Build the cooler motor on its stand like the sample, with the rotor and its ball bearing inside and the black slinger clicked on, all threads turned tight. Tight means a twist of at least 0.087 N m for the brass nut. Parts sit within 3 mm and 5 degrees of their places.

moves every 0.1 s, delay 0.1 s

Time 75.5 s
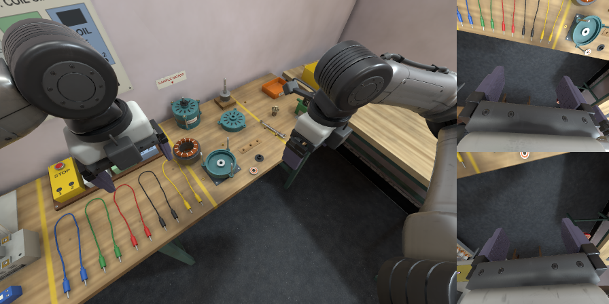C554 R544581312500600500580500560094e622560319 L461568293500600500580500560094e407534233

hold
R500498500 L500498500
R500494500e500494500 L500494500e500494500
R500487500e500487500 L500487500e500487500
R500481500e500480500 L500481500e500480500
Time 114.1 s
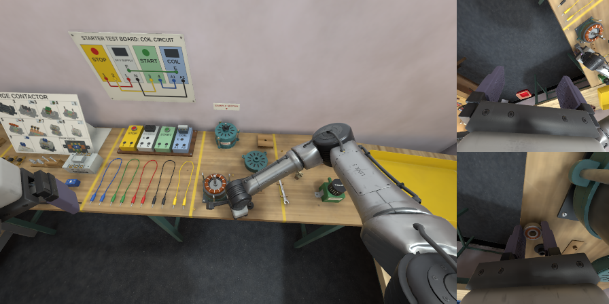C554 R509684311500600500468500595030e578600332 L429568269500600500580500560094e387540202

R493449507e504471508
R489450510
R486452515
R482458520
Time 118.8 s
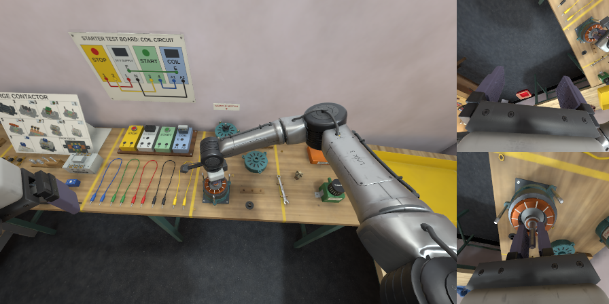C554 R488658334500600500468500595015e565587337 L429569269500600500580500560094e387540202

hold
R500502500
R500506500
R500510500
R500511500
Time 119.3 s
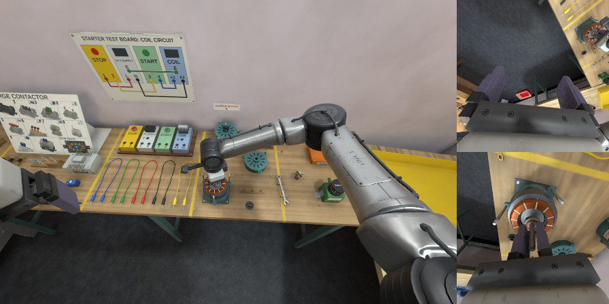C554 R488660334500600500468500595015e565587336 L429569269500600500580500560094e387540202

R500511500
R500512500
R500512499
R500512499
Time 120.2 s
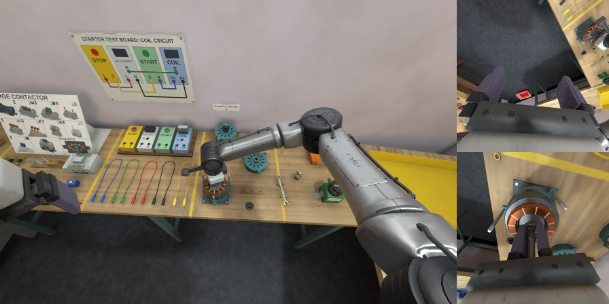C554 R487664334500600500468500595015e564590336 L429569269500600500580500560094e387540201

R501479499
R499460500e506477505
R502455504501500500530
R516470514
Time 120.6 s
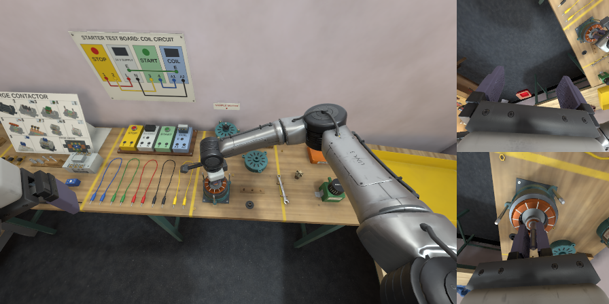C554 R488656334500600500468500595015e566585337 L429568269500600500580500560094e387540202

R532490524
R542508533
R543517535
R542523534e532504494
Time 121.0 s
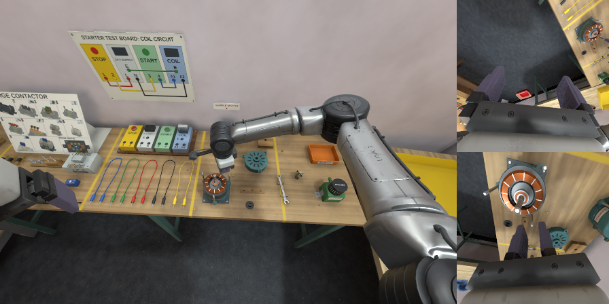C554 R498649343500600500468500595027e577581337 L429568269500600500580500560094e387540202

R541525534e527503494
R541526534e523504494
R541526533e520507494
R540528532e517508494
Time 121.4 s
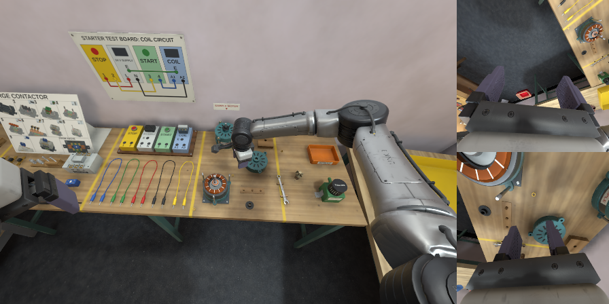C554 R515659357500600500468500595045e588583334 L429568269500600500580500560094e387540202

R538528531e512508495
R532526527
R525522521
R514514512
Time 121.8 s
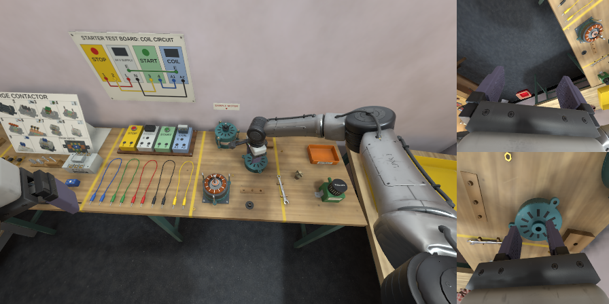C554 R531670369500600500468500595045e593586332 L429568269500600500580500560094e387540202

R505506504
hold
hold
hold
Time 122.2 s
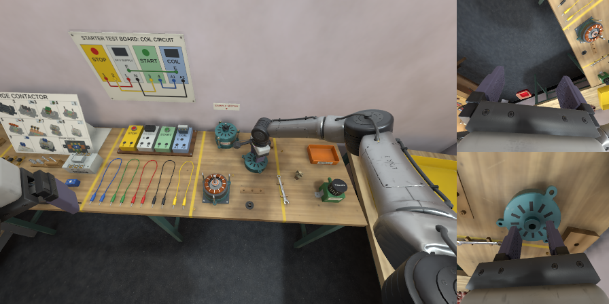C554 R535674372500600500468500595045e594588332 L429568269500600500580500560094e387540202

hold
R500504500500500501500
R501508500
R501511500
R500510499
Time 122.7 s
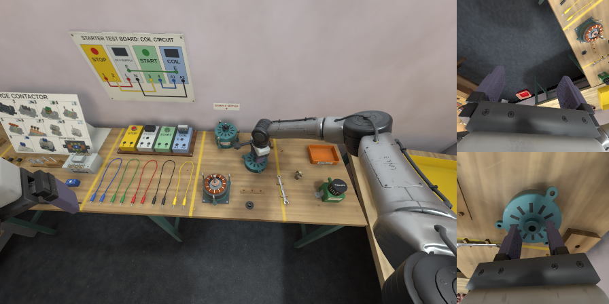C554 R535676372500600500468500595045e593589332 L429568269500600500580500560094e387540202

R500510500
R500509500
R500506500
hold
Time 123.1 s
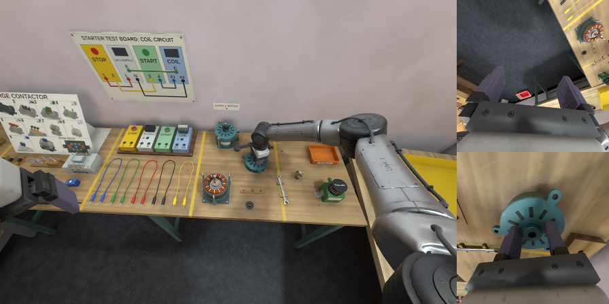C554 R535680372500600500468500595045e592591332 L429568269500600500580500560094e387540202

hold
R501500500500500500460
R500500500500500500460
R500500500500500500460
R500500500500500500460
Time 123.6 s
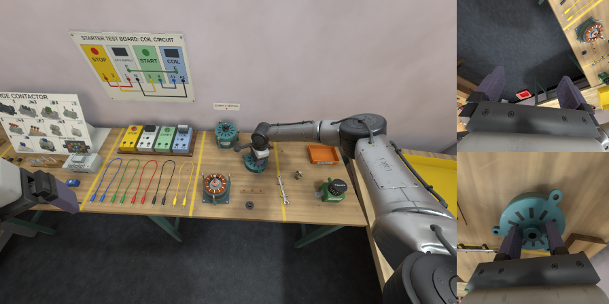C554 R535680372500600500468500595045e592591332 L429568269500600500580500560094e387540202

hold
hold
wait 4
R500499500
R498494499
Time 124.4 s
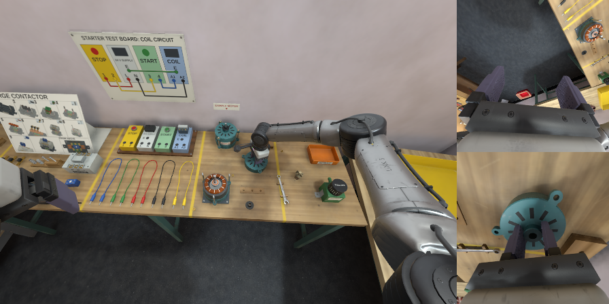C554 R535680372500600500468500595031e592591332 L429568269500600500580500560094e387540202

R491478493500501500500
R482462486500503500500
R474455481500504500500e502478504
R470457477500504500500
